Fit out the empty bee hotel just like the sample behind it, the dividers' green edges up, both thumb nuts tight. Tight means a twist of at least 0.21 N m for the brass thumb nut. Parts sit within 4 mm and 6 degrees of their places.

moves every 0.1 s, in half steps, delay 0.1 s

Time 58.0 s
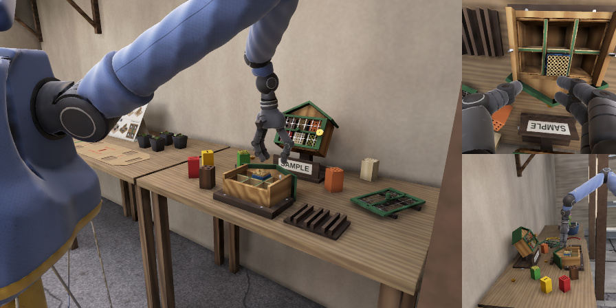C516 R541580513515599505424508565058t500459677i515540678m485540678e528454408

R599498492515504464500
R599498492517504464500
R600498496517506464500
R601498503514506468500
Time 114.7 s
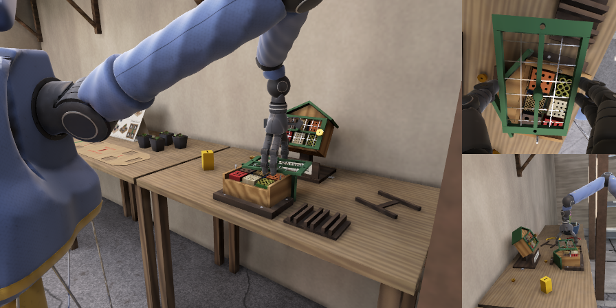C516 R538583505502600501451502413131t500421677i515575678m485574678e530462401

R429508507500520502500e496478524
R460514505500510502500e497484518
R484510501
hold
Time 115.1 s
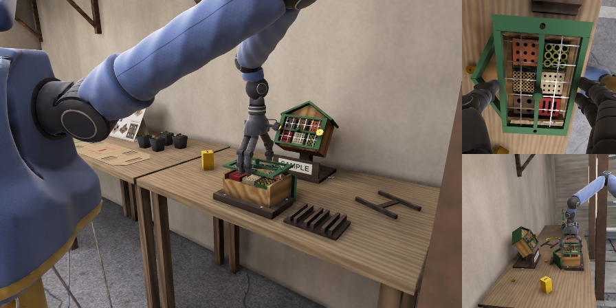C516 R522585507502600500438501421131t500421677i515575678m485574678e530460405

R498496498502500502500
hold
hold
hold
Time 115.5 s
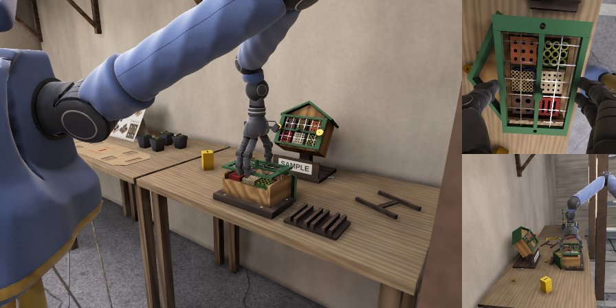C516 R522586507501600501438501421131t500421677i515575678m485574678e530460404

hold
R498498500
hold
hold
R498496500
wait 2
R500502500
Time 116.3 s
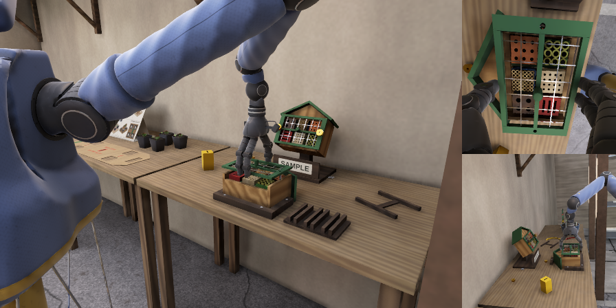C516 R522586507501600501438501421131t500421677i515575678m485574678e530460405

R502508500500500502500
R500512500
R498514498
R496514497
